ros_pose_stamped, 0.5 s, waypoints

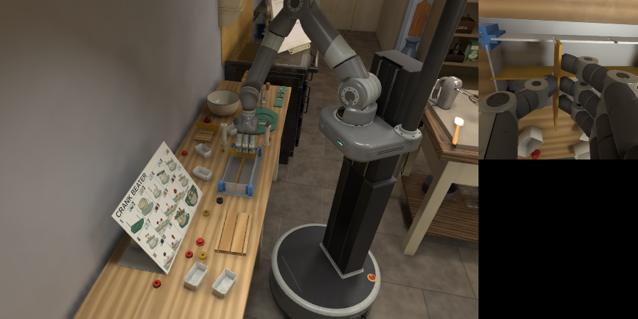R 380 -290 112, 6 10 -99, 49 86 12, 0, tips 0 -12 174, 30 9 177, 0 9 177, -30 9 177. Base. Camera 847 910 1036, -27 -75 -61, -94 33 1
pose: {position: {x: 0.3801, y: -0.2904, z: 0.1124}, orientation: {x: 0.256, y: 0.965, z: 0.059, w: 0.018}}
gripper: {position: 0.0000}
thumb: {thumb_x: 0.0000, thumb_y: -0.0117, thumb_z: 0.1744}
index: {index_x: 0.0303, index_y: 0.0088, index_z: 0.1774}
middle: {middle_x: 0.0000, middle_y: 0.0089, middle_z: 0.1772}
ring: {ring_x: -0.0303, ring_y: 0.0089, ring_z: 0.1772}
base: {forward: 0.0000, left: 0.0000, turn_left: 0.000}

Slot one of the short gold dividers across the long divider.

pose: {position: {x: 0.3799, y: -0.2909, z: 0.0993}, orientation: {x: 0.256, y: 0.965, z: 0.059, w: 0.017}}
thumb: {thumb_x: 0.0000, thumb_y: 0.0075, thumb_z: 0.1646}
index: {index_x: 0.0303, index_y: -0.0004, index_z: 0.1731}
middle: {middle_x: 0.0000, middle_y: -0.0006, middle_z: 0.1734}
ring: {ring_x: -0.0303, ring_y: -0.0016, ring_z: 0.1728}
